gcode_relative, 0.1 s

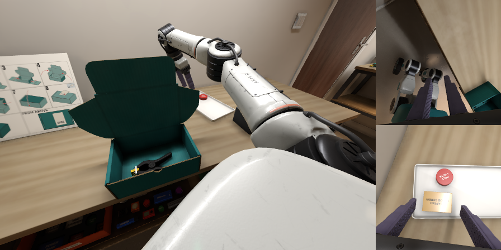R 546 -576 83, -14 -35 -93, -92 39 0, 97. L 475 268 151, -18 -43 -88, 66 -72 21, 26. Base. Head -50 39. Camera 125 -66 357, 50 -60 -63, -77 -64 0

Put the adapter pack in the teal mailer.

T1 G91 G1 X-2.0 Y-5.6 Z-13.1 A0.0 B0.0 C1.5 S97.4
